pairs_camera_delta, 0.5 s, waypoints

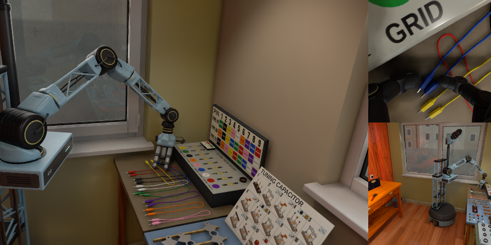R -109 228 1814, -10 98 18, -14 16 -98, 27, tips 0 -26 158, 30 125 157, 0 24 160, -30 125 157. Base. Camera 1631, 8 -93 -35

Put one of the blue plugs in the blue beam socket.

position x=+0 y=+2 z=+1 rotation rx=+0.1 ry=+0.0 rz=-0.1 grip=-16 thumb thumb_x=+0 thumb_y=+8 thumb_z=+0 index index_x=+0 index_y=+0 index_z=+0 middle middle_x=+0 middle_y=-9 middle_z=+0 ring ring_x=+0 ring_y=+0 ring_z=+0 | base forward=+0 left=+0 turn_left=+0.0
